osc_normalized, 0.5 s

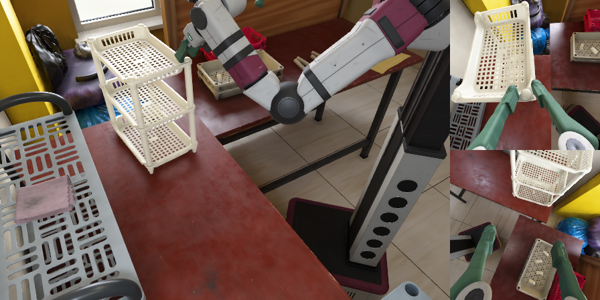R 460 -148 394, 29 41 -86, 81 -59 -1, 100. L 550 143 347, 57 -30 -76, -47 -88 0, 25. Camera 251 887 763, 19 -70 -69, -97 -26 0

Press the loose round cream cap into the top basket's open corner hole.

[0.000, 0.000, 0.000, 0.000, 0.000, 0.000, -1.00, -0.006, 0.005, 0.059, 0.000, 0.000, 0.000, 1.00]
